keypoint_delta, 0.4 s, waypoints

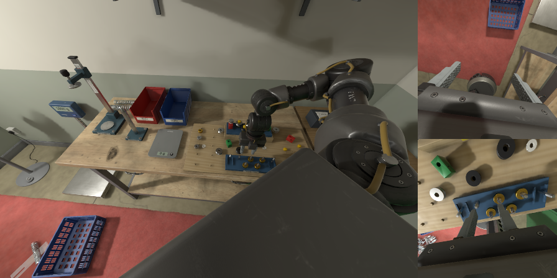R 190 588 397, -1 100 0, 99 1 -10, 45. L -866 482 -125, -1 100 1, 9 -1 100, 110. Base. Head -32 52. Camera 697, -1 78 63, 100 1 0

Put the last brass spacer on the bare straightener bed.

R403514586499499500499499500 L500500500 B500500500
